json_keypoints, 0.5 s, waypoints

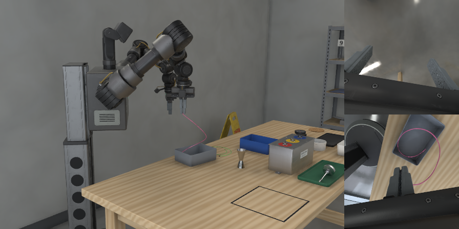R 409 -66 258, 0 0 -100, 97 -25 0, 3. L 384 465 153, 0 0 -100, 0 100 0, 110. Base. Camera 196 -1836 631, 9 97 -21, 100 -9 0
{"right": {"points": [408.4, -66.4, 377.6, 397.8, -63.4, 257.6, 419.8, -69.0, 257.6]}, "left": {"points": [384.4, 464.7, 272.7, 384.4, 529.7, 152.7, 384.4, 399.7, 152.6]}, "base": [0.0, 0.0, 0.000]}

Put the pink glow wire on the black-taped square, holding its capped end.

{"right": {"points": [408.5, -65.0, 468.0, 398.6, -62.4, 348.0, 418.1, -67.4, 348.0]}, "left": {"points": [384.2, 465.0, 272.5, 384.3, 530.1, 152.6, 384.2, 400.1, 152.5]}, "base": [-0.3, 0.0, 0.000]}
